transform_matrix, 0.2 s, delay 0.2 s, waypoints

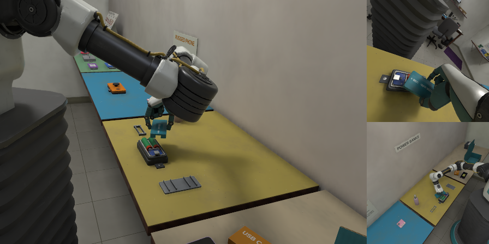R 320 -361 974, 0 0 -100, -14 99 0, 30, tips 15 15 124, 15 76 125, 6 45 62, -10 42 56, -22 42 51. Base. Camera -592 -536 1381, 92 9 -39, 13 -99 6
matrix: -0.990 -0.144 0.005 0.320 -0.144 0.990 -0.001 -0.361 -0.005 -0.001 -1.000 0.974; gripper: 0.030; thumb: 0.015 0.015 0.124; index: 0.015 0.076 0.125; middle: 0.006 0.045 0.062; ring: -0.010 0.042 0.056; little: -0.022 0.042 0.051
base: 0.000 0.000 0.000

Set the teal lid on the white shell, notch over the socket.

matrix: -0.932 -0.363 -0.002 0.295 -0.363 0.932 -0.004 -0.353 0.003 -0.003 -1.000 0.964; gripper: 0.015; thumb: 0.015 0.027 0.122; index: 0.016 0.065 0.123
